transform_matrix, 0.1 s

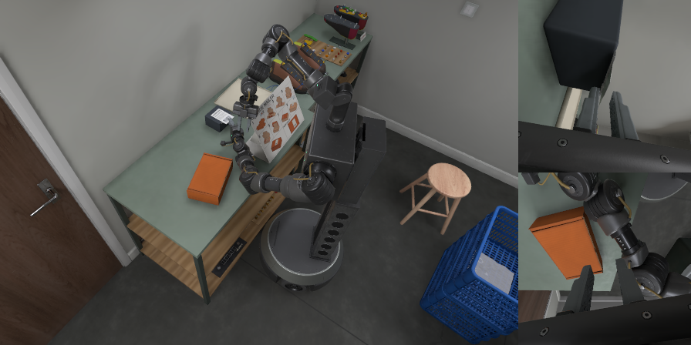R 442 -64 300, 1 34 -94, -100 2 -1, 30. L 575 -309 76, 53 -85 0, 0 1 100, 16. Base. Camera 195 1020 1443, 8 -59 -80, -97 -22 6
right matrix: -0.015 -1.000 0.012 0.442 -0.941 0.019 0.338 -0.064 -0.338 -0.007 -0.941 0.300; gripper: 0.030
left matrix: 0.851 0.004 0.526 0.575 0.526 0.005 -0.851 -0.309 -0.006 1.000 0.003 0.076; gripper: 0.016
base: 0.000 0.000 0.000

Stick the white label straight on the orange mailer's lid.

right matrix: -0.015 -1.000 0.012 0.442 -0.941 0.019 0.338 -0.064 -0.338 -0.006 -0.941 0.300
left matrix: 0.841 0.009 0.541 0.580 0.541 0.005 -0.841 -0.313 -0.010 1.000 0.000 0.075; gripper: 0.000
